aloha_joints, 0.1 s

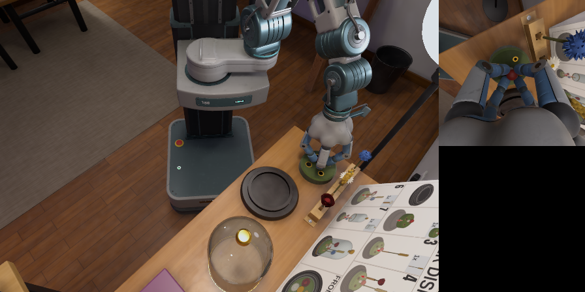R joints -87 65 13 124 1 32 48, 411 296 58, 18 6 -98, 88 -45 14, 19, tips 0 -18 157, 19 0 157, 0 19 157, -19 0 157. Torso joints 523. Base. Camera 790 -22 714, -56 5 -83, 7 100 1
[-1.516, 1.139, 0.235, 2.164, 0.018, 0.550, 0.832, 0.12, 0.000, -0.018, 0.157, 0.019, 0.000, 0.157, 0.000, 0.019, 0.157, -0.019, 0.000, 0.157, 0.523, 0.000, 0.000, 0.000]

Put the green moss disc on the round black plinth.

[-1.514, 1.138, 0.218, 2.158, 0.020, 0.574, 0.838, 0.03, 0.000, -0.009, 0.153, 0.005, 0.000, 0.150, 0.000, 0.005, 0.150, -0.005, 0.000, 0.150, 0.523, 0.000, 0.000, 0.000]
